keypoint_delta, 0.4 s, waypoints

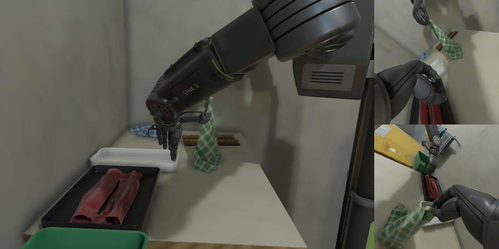R 77 127 978, -8 99 -11, -61 -14 -78, 0, tips 13 38 102, 19 47 105, 4 46 104, -11 42 103, -24 44 92. L -29 231 661, -1 98 18, 3 18 -98, 37, tips 12 -15 104, 17 -64 105, 3 -64 105, -11 -65 102, -23 -66 92. Base. Camera 373, 1 24 97, 100 -2 0

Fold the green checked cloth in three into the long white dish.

R516523478500500501500500501t501512494i499490496m500497499r500500500l500500500 L500500500500499505500501496t500500500m500500500r500500500l500500500 B500500500
